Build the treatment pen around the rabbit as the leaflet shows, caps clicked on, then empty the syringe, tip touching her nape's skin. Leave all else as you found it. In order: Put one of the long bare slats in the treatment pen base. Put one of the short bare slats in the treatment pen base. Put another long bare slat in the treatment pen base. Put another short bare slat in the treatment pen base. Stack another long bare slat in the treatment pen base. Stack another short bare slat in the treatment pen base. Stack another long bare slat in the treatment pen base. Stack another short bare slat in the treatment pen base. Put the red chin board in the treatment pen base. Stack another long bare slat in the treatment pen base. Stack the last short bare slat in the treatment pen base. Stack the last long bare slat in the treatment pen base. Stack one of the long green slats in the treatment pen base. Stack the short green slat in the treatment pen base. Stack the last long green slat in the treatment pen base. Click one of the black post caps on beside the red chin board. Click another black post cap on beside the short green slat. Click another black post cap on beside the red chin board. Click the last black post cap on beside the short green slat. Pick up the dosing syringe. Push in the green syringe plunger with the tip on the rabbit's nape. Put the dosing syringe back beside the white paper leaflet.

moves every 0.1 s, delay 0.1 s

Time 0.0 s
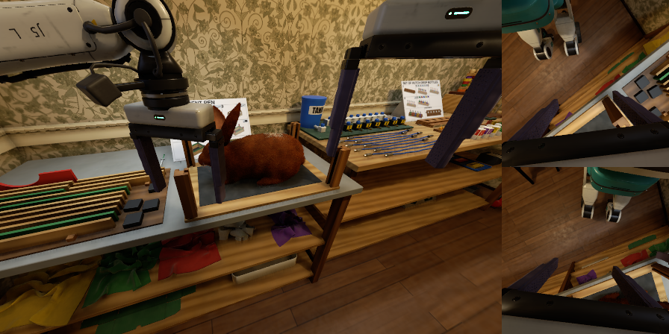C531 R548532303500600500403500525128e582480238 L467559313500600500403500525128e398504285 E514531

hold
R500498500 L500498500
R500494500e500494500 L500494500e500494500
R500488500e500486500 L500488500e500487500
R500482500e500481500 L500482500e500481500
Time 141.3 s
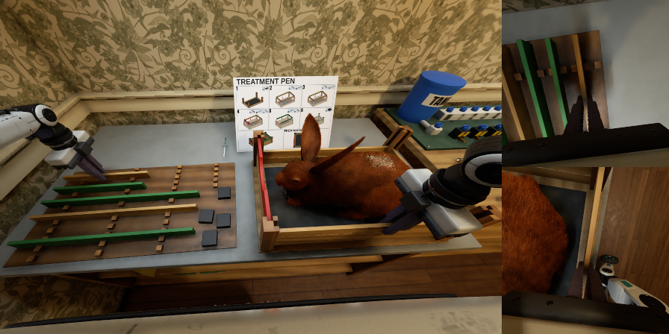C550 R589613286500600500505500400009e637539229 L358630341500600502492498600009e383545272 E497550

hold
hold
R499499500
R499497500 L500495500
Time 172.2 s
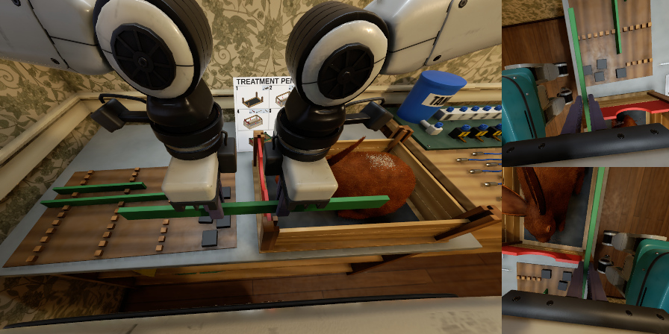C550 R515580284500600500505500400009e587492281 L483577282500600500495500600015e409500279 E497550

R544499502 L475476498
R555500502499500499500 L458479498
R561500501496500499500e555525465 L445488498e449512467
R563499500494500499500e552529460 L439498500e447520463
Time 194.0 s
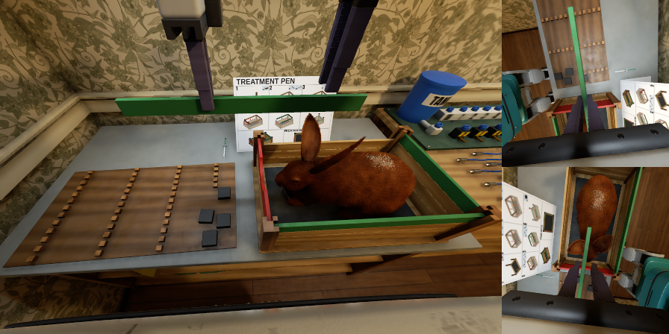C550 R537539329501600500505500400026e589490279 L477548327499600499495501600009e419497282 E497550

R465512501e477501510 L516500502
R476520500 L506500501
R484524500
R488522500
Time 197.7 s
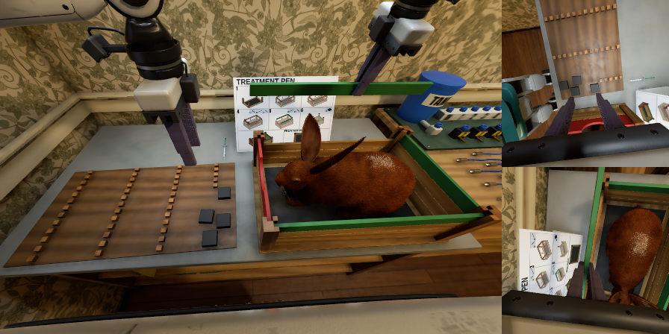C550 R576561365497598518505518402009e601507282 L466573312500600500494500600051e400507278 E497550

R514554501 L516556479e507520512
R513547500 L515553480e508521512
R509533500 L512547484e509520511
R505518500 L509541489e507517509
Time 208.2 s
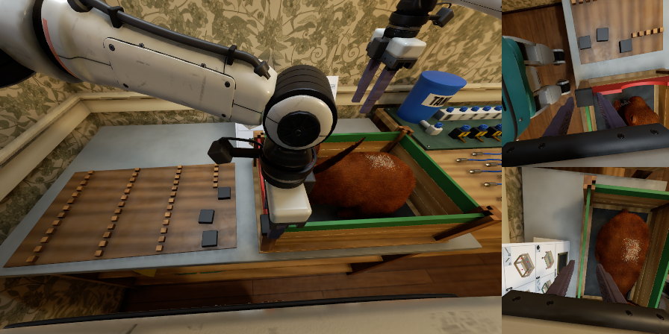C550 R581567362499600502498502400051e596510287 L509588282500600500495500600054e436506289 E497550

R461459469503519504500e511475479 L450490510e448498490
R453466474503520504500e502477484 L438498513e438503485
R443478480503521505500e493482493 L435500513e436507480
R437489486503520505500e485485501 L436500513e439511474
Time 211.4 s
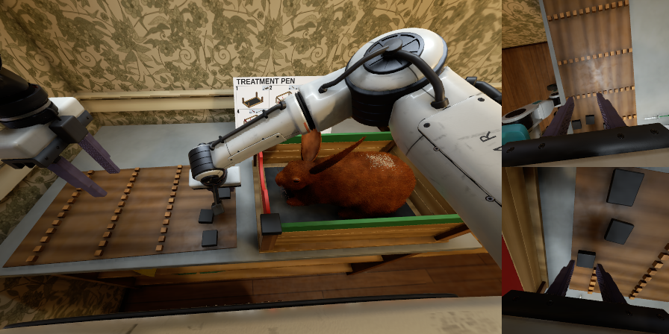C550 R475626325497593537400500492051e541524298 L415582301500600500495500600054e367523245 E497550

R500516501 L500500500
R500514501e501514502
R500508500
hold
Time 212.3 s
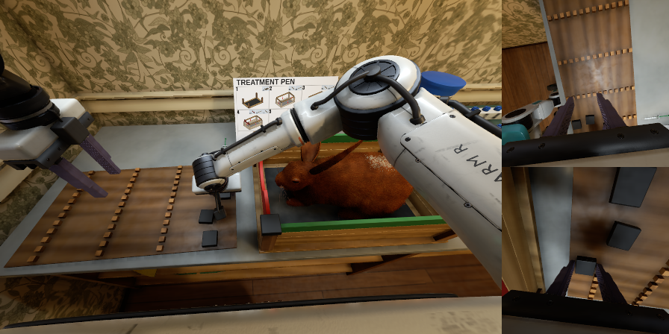C550 R475633326497593537400500492051e540530299 L415582301500600500495500600054e367523245 E497550

R500500500500500500460
R500500500500500500490
R500500500500500500490
R500500500500500500490
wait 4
R500490500 L500500500500500500497
R500477500
R500460500
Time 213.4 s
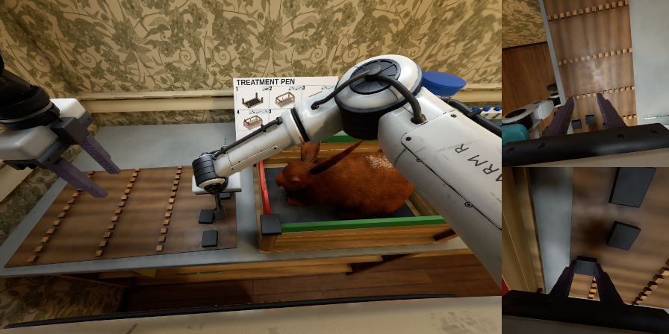C550 R475632326497593537400500492043e540529299 L415582301500600500495500600054e367523244 E497550

R500446500e511467496
R500438500e512464494
R501436500e513465492
R507436502e516466491
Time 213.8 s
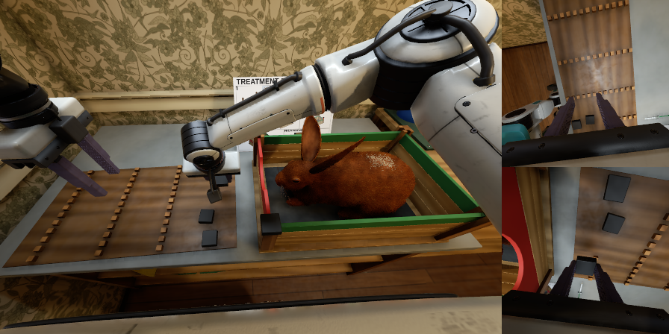C550 R475609326497593538400500492043e546515298 L415582301500600500495500600051e367523244 E497550

R514438504e522469491
R525443507e531473491
R536449510
R545456512
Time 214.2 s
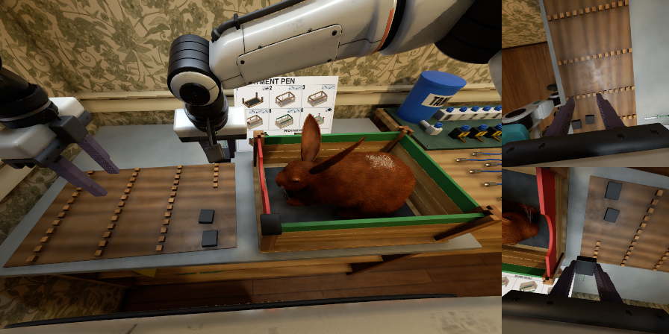C550 R481582327497593538400500492043e556502294 L415582301500600500495500600051e367523245 E497550

R550461513 L501500500
R552463514500501499500e546490485 L503502500
R552463514e542491482 L507504500500501501500
R553464514e540495482 L513507500500501503500
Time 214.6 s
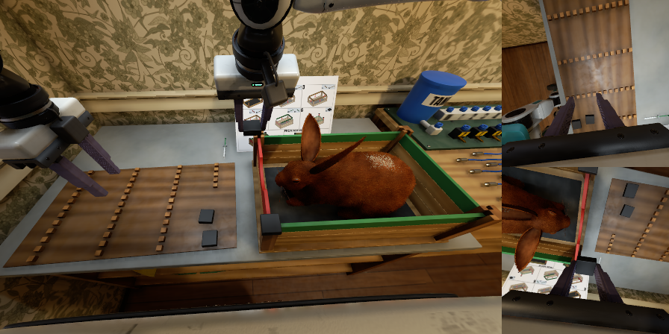C550 R502563333496593538400499492043e577496288 L416582301500600500495500600051e367523245 E497550

R555467515500501500500e539499482 L519511501500501504500
R558476516e538504482 L525514501500501505500
R560485517e536509482 L530517501500501505500
R562492517e535513483 L532519501500502506500
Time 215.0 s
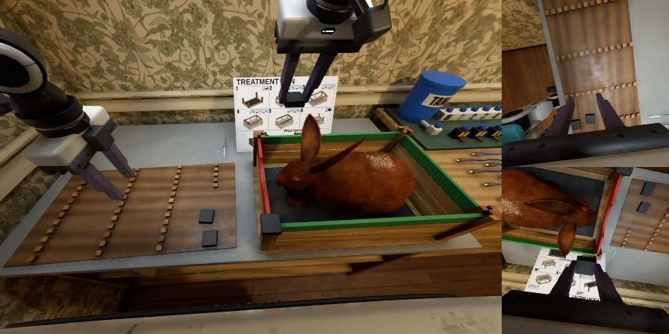C550 R523550338496593538400499493043e595496280 L422586302495600500496500600051e371521253 E497550

R563498517500501499500e533515483 L533519501500502506500
R563503517e529516483 L533518501500502505500
R563505517e526517484 L533518502500502505500
R561511516e524519485 L533519502500501506500
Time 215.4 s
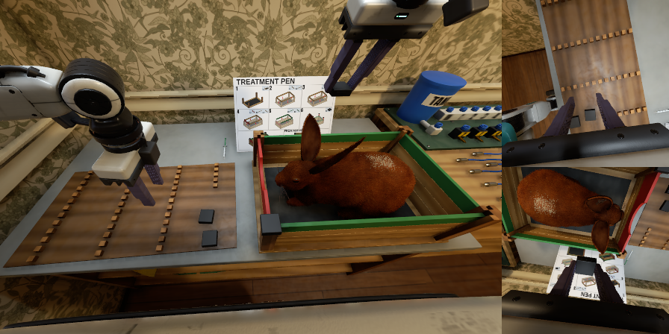C550 R554547347497593537400499493043e610502272 L438595302485599500499500600051e382519268 E497550

R560519516e521520486 L532519501500501506500
R559525516e518519487 L529519501500502506500
R556528515 L526519501500502506500
R555530515 L520519501501502504500
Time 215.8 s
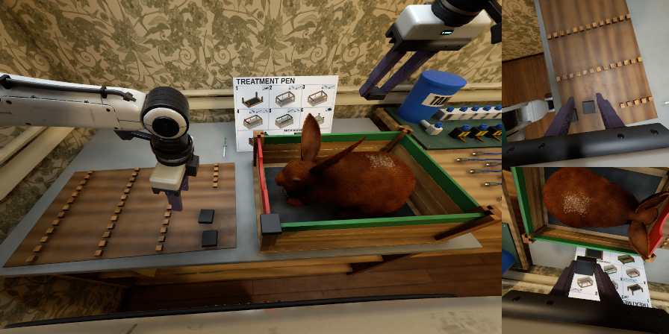C550 R581555354497593537400500493043e620511266 L452603303475597500502500600051e399520283 E497550

R556530515501501500500 L515518500501501502500
R556529515 L511518500
R556529515500501499500e503512499 L509519500500500500500
R555530515500501499500e500510503 L507521501
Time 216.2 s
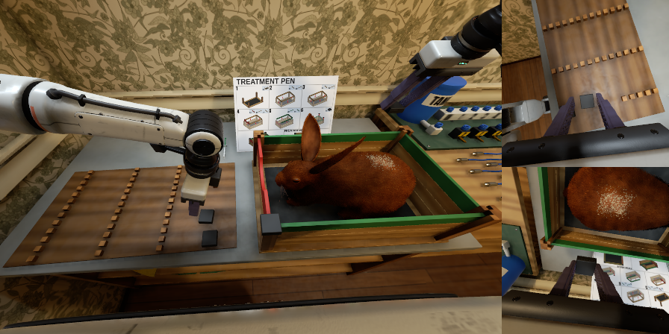C550 R606568360497593537400499494043e624519263 L460612303471596501503500600051e410524289 E497550

R554530515e497510508 L505521501
R551528514e493509513 L502521500
R544525512 L501520499
R528522509 L501515500
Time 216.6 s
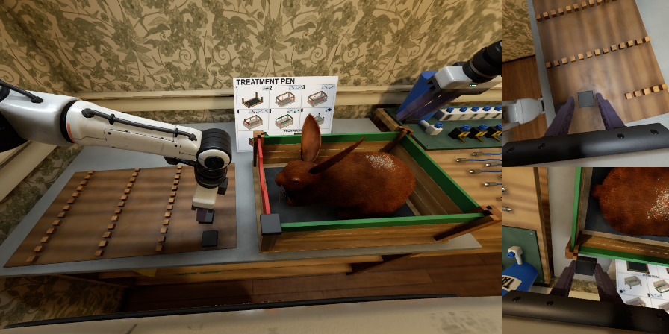C550 R630582366497593537400499494043e623524267 L462621303470596501503500600051e413529291 E497550

R512519505 L500510500
R503510503 L500505500
R500503501
hold
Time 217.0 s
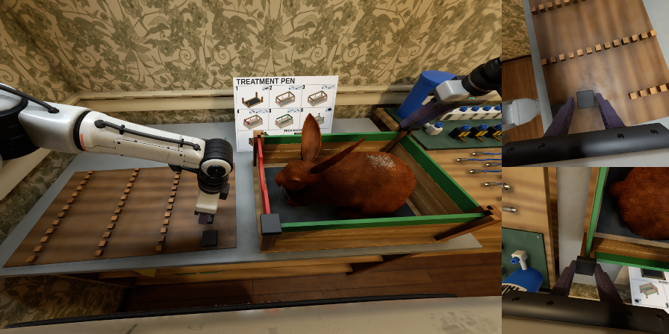C550 R638590368498593537400500494043e621527271 L462626303471596501503500600051e414532291 E497550

hold
R499502500 L500503500
R498503500500501500500 L500507500
R499504500 L500511500
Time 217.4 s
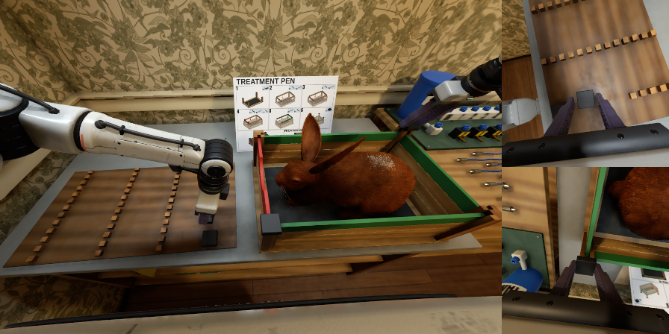C550 R638590369498593537400500494043e621528270 L462626303471596501503500600051e414533291 E497550

R499504500 L500512500
R500505500 L500510500
R500506500 L500508499
L500505500e502498500
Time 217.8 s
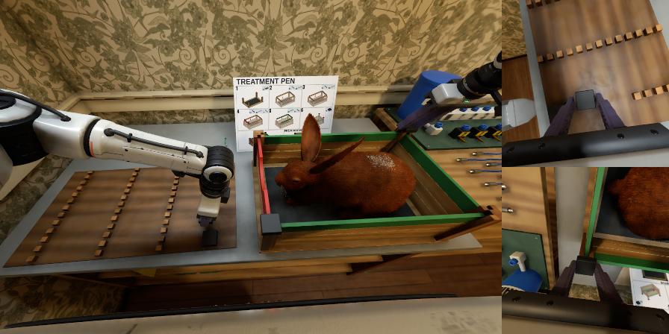C550 R638592368498593537400500495043e621528270 L462631303471596501503500600051e415536292 E497550

Le501498501
R500500500
hold
L500500500500500500460
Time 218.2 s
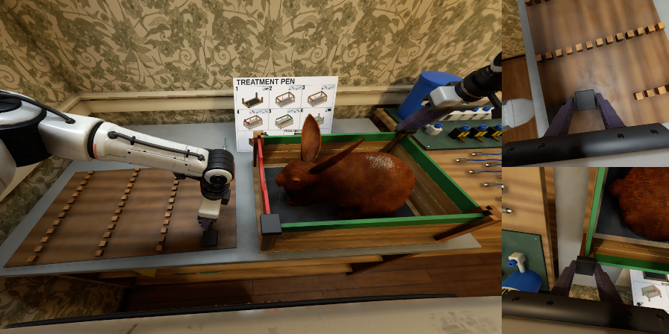C550 R638593369498593537400500495043e621529270 L462633303471596501503500600051e415536292 E497550

R500503500 L500500500500500500460
R499505500 L500500500500500500460
R499506499
R499508499 L500500500500500500460
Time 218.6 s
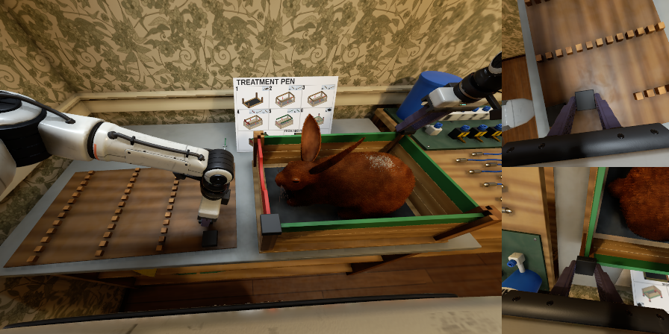C550 R638594369499593538400500495043e621529270 L462633303471596501503500600043e415536292 E497550

R500509499 L500500500500500500490
R499508499 L500500500500500500490
R499504499 L500500501500500500490
R499501499 L501500501
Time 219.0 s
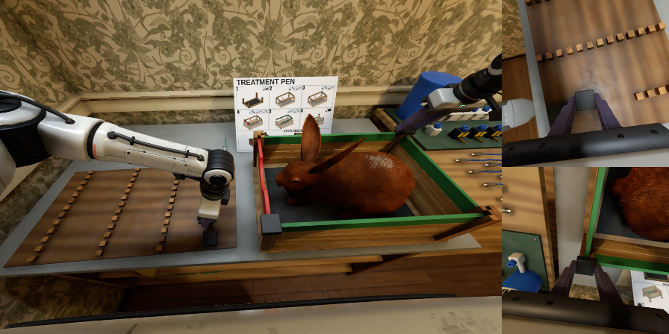C550 R638594369499592538400500496043e622530270 L462633303471596501503500600043e415536292 E497550

R499499499
R499498499
R499497499
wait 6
L499500499
hold
hold
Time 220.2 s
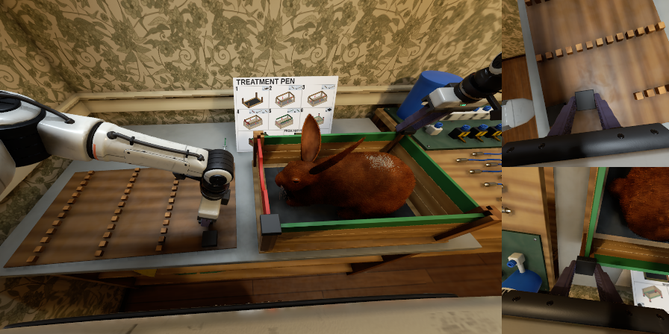C550 R638594368498593538400500495043e621529270 L462633302471596501503500600043e415536292 E497550

hold
R499497499499500500510
R499497499499500500508
hold
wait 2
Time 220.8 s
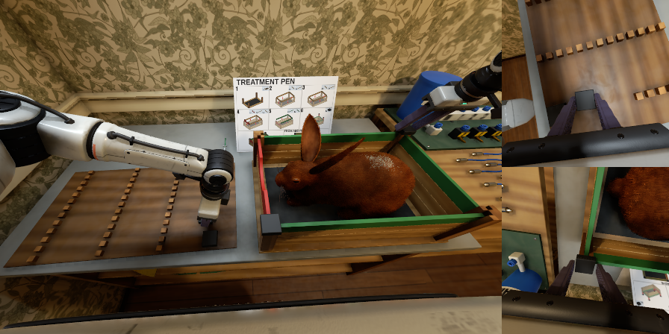C550 R638593369498593538400500495051e621529270 L462633303471596501503500600043e415536292 E497550

hold
R500496499 L500495500500501500500
R500484500 L500487500500502500500
R500476500 L500472500500504500500
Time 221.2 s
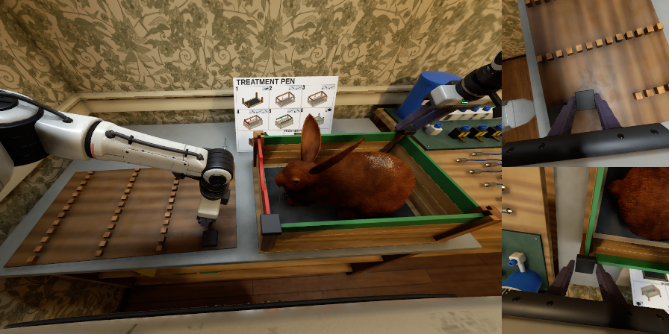C550 R638592368498593537400500495051e621529270 L462631303471596501504500600043e415536292 E497550

R500474500 L500456500499507500500
R500480499 L499445501499508500500e492466493
L500440501500509501500e492462491
R501498500 L503439504500510501500e496466491
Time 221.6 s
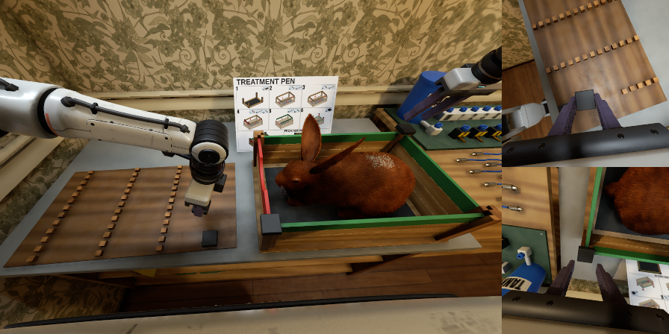C550 R638582368498593537400500495051e620525271 L462614303472596504513500599043e411525290 E497550

L507440510499510501500e501469492
L512451517499513501500
L518468525500520500500
L523484533500526500500
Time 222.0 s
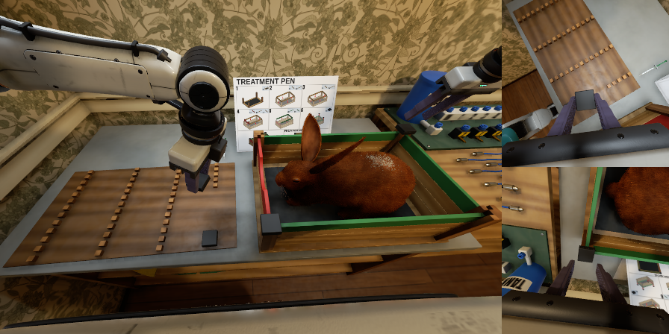C550 R638582368498593537400500496051e620525271 L466587309473596510534500594043e412511286 E497550

L528494540500528500500
L532499544501528500500
R500501500 L534501546501528500500
L535503547501528499500e527507508
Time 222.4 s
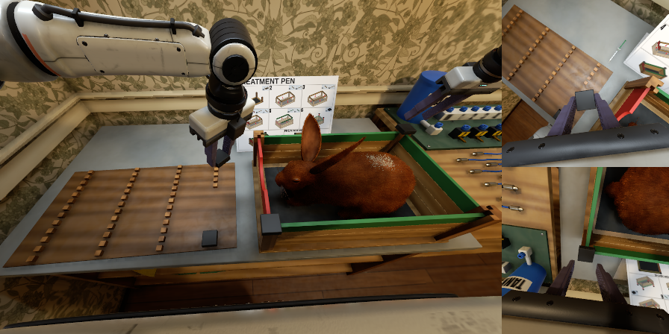C550 R638582368499593537400500496051e620525271 L479584326478596519569501572043e421512290 E497550

L536503548501529499500e529508507
L536503548502529499500e529511506
L536503547502528499500e531514505
L533503543501527499500e530514503
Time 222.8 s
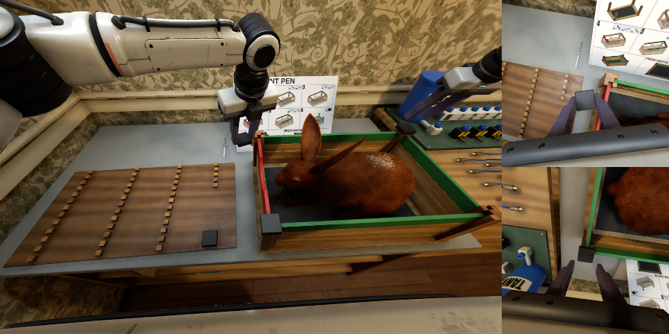C550 R638582368499593537400500496051e620525271 L494585346489596526593501536043e434516293 E497550

L528503536501525499500
L520506526502518499500
L511512516
L505513508
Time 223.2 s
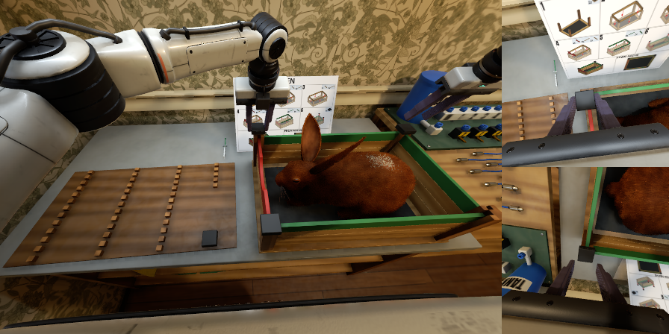C550 R638582368499593537400500496051e620525271 L505587360498596528600500506043e447522294 E497550

L502507503501500500500
hold
hold
hold
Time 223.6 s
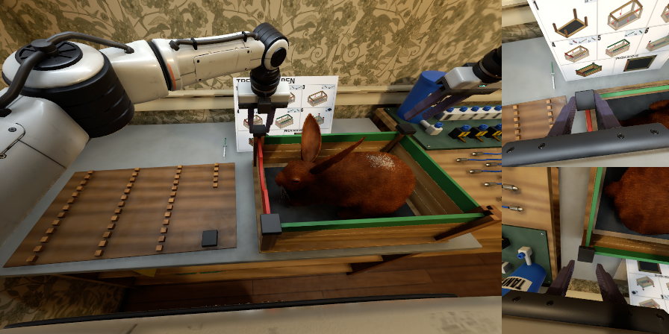C550 R638582368498593537400500496051e620525271 L506590361498596529600500505043e449524294 E497550

L499502500499500500500
L499504500
L500505500
L501505500
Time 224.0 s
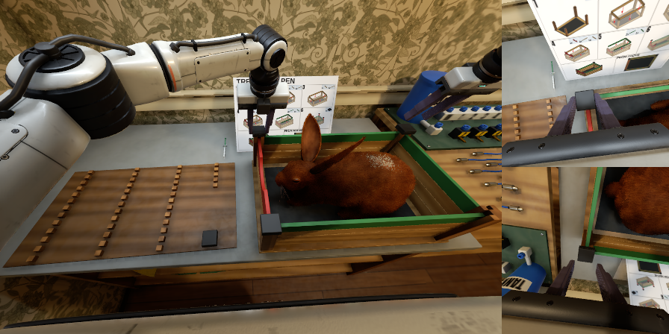C550 R638582368498593537400500496051e620525271 L506591361498596529600500505043e449525294 E497550

L500505500
L500505500
L500504500
hold
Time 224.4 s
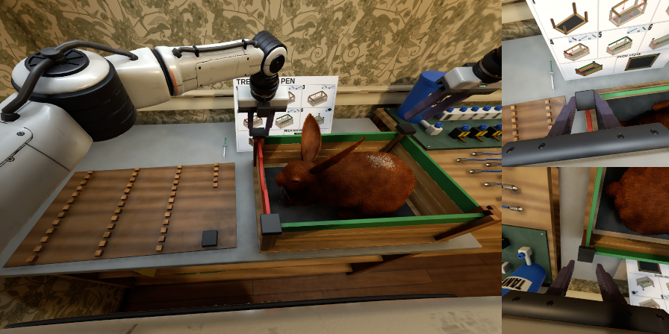C550 R638582368498593537400500495051e620525271 L506593361498596529600500505043e449526294 E497550

hold
hold
L500502500
L500505500
L500507500
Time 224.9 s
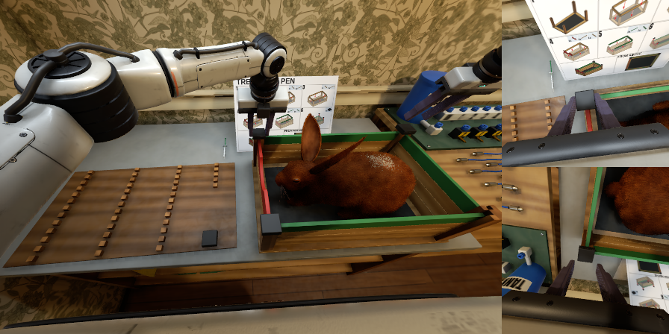C550 R638582368498593537400500495051e620525271 L506594361498596529600500505043e449527294 E497550

L499509500
R500501501 L499510500
L499508499
L499505500
L499501500
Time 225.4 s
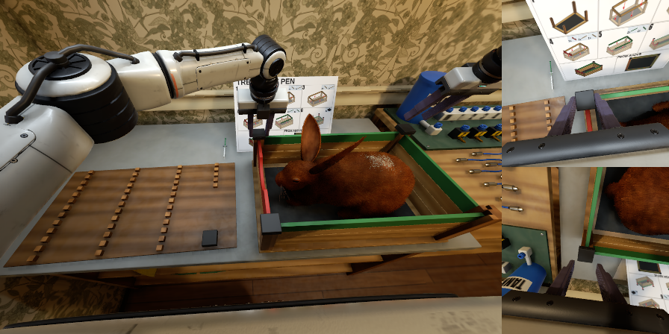C550 R638582369498593537400500496051e620525271 L506594362499596530600500505043e449527295 E497550

L499500500
L499498500
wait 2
L499498500499500500511
hold
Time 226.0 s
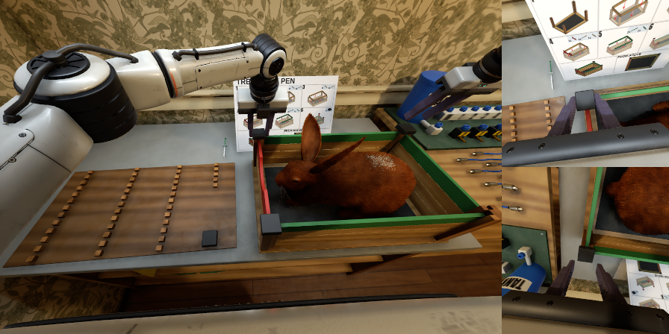C550 R638582368498593537400500496051e620525271 L506594361499596529600500505043e448527294 E497550

hold
hold
R496498498 L501496499
R489495494 L501487499
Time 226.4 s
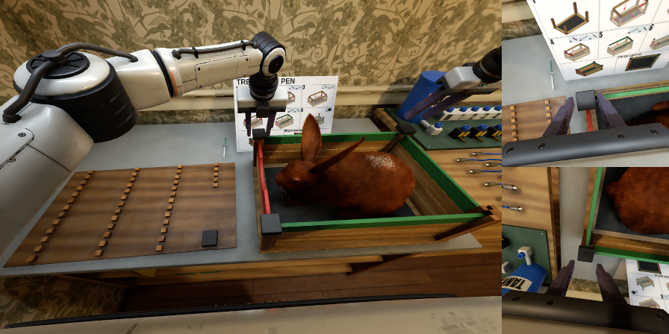C550 R638582368498593537400500495051e620525271 L505593362499596529600500506054e449527294 E497550

R477488488498500500500e508491487 L496478497e496486498
R462481482497499500500e508488484 L489473492e484480498
R452477477497499500500e509490483 L475477484
R450476475497500500500e506490487 L461489475
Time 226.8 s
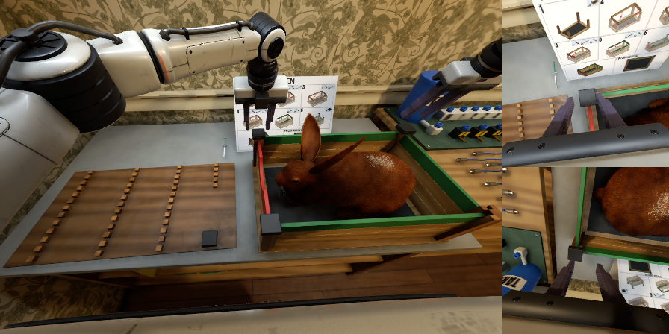C550 R627577364498594535400500495051e623522265 L503585360499596529600500505054e445521294 E497550

R449475475496500501500 L451498469
R448475474496499501500 L446501466
R447475474496499500500 L445500465
R447474474496500500500e493484504 L445500465e442497476
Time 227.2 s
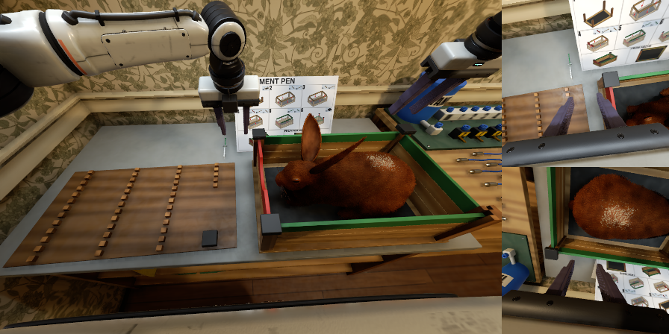C550 R605566352499595531400500495051e625518260 L484582347499596530600499505054e419517290 E497550

R446474474495500501500e490481507 L445500465e445497471
R446474474495499501500e487480509 L445501465e447501467
R445476475496499500500e485480511 L446501465e450505463
R444479475496499500500e481479513 L445501465e452507458
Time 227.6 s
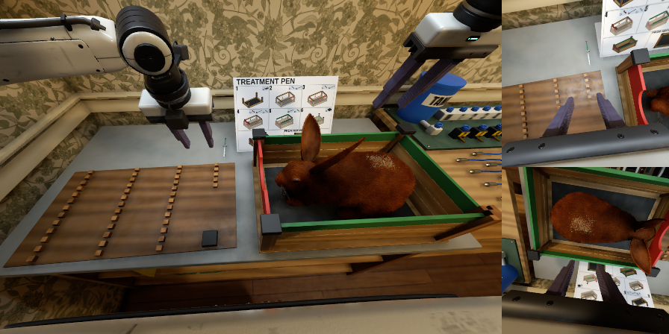C550 R582555341499597526400500494051e622510263 L460581332499595530600499505054e393516278 E497550

R442485476496499501500e478479515 L445500465
R440491477496500501500 L445500465
R440496478496500500500 L446501465
R439499479496499500500 L448501466
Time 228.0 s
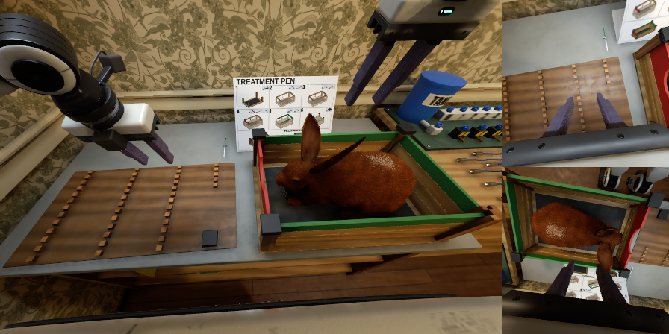C550 R556548330499598521400500494051e612501269 L436581317499596530600499505054e373521257 E497550

R440503479496499501500e466483518 L456500471
R441508478497500501500e465484516 L468500480
R444516477497500500500e465490517 L482500489
R449526475496499500500e466496517 L492501496
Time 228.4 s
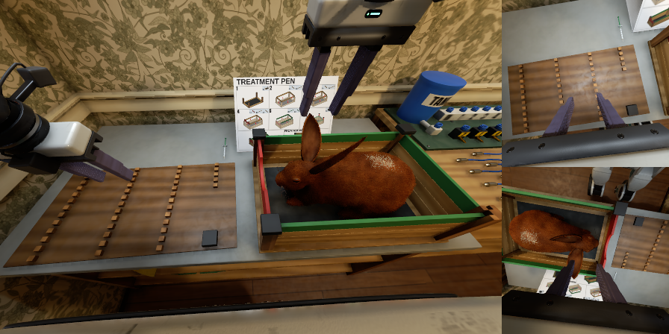C550 R530549321500599516400501494051e597494278 L417581305499596529600499505054e363528235 E497550

R452533474496499501500e468500516
R454536474496499501500e467503516 L500500500
R456538474496499501500e465505516
R456538474497500501500
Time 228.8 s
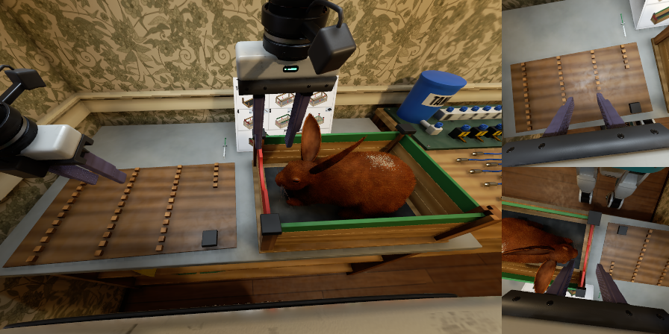C550 R508562309500599510400501493051e581493285 L415581304499596529600500505054e363529233 E497550

R456538474497500501500
R455538473497499501500
R456539475496499501500
R459540476496500501500e455518508
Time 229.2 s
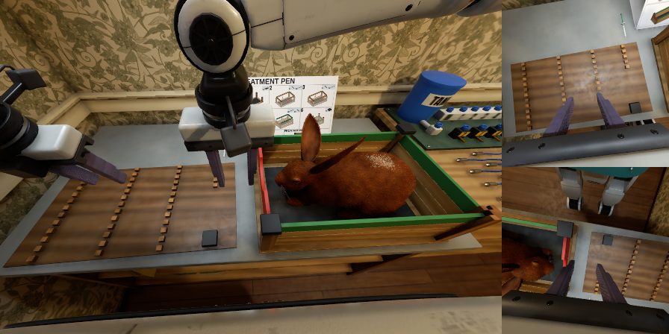C550 R488579297500600506400501492051e562497291 L415581304498596529600500505054e363529233 E497550

R465539480497500501500e460517504
R474536486498500501500
R482533491
R487532493
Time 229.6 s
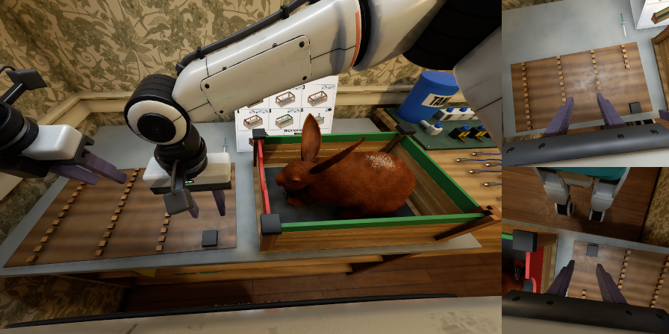C550 R473596288501600500400501492051e544505294 L415582304498596529600500505054e363529233 E497550

R490533495
R492533496
R495534498e488516501
R498535499e489516501
